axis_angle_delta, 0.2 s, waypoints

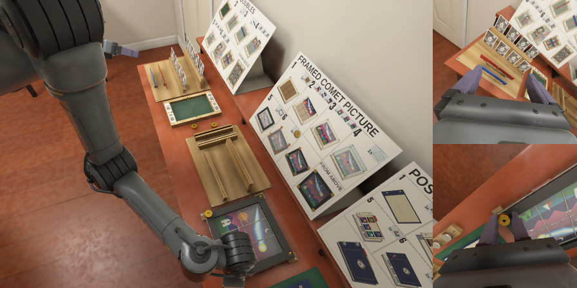R 86 -567 36, 0 0 -100, 76 66 0, 31. L 394 327 172, 80 -26 -53, -8 -94 34, 94. Base. Camera -54 -654 807, 44 45 -78, 71 -71 -1

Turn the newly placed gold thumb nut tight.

right position: -0.1 0.0 0.0; rotation: 0.00 0.00 1.00 26.5
left position: 0.0 0.0 0.0
base: 0.0 0.0 0.0
